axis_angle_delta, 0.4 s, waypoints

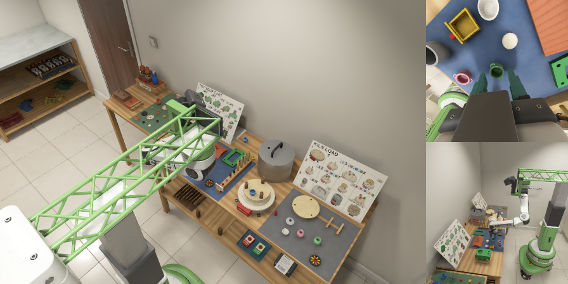R 625 303 852, 0 0 -100, 93 -37 0, 48. Base. Camera -233 -638 2305, 51 49 -71, 67 -74 -4

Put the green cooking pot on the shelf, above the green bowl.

position: 0.0 0.0 -3.3; rotation: 0.28 -0.17 -0.94 0.2
base: 0.0 0.0 0.0
